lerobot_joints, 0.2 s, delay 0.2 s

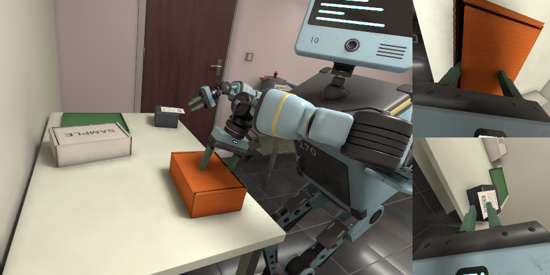R joints 146 120 -105 122 -83 39 -94, 436 -533 922, 86 19 -47, 50 -10 86, 24. L joints 141 15 -101 96 89 -78 -13, 552 17 897, 30 -1 -95, 95 -5 30, 79. Torso joints 300. Base. Camera 872 559 1253, -41 -83 -38, -91 38 16
{"right_j1.pos": 146.2, "right_j2.pos": 120.2, "right_j3.pos": -105.0, "right_j4.pos": 121.6, "right_j5.pos": -83.0, "right_j6.pos": 39.1, "right_j7.pos": -94.2, "right_grip.pos": 22, "left_j1.pos": 141.2, "left_j2.pos": 15.4, "left_j3.pos": -100.8, "left_j4.pos": 95.6, "left_j5.pos": 89.2, "left_j6.pos": -78.5, "left_j7.pos": -12.5, "left_grip.pos": 72, "t1.pos": 299.6, "forward.pos": 0.0, "left.pos": 0.0, "turn_left.pos": 0.0}

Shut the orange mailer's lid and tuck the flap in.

{"right_j1.pos": 146.2, "right_j2.pos": 120.1, "right_j3.pos": -105.0, "right_j4.pos": 121.5, "right_j5.pos": -83.0, "right_j6.pos": 39.1, "right_j7.pos": -94.1, "right_grip.pos": 22, "left_j1.pos": 138.8, "left_j2.pos": 12.4, "left_j3.pos": -97.7, "left_j4.pos": 83.6, "left_j5.pos": 100.2, "left_j6.pos": -85.4, "left_j7.pos": -20.9, "left_grip.pos": 69, "t1.pos": 299.6, "forward.pos": 0.1, "left.pos": 0.0, "turn_left.pos": 0.0}
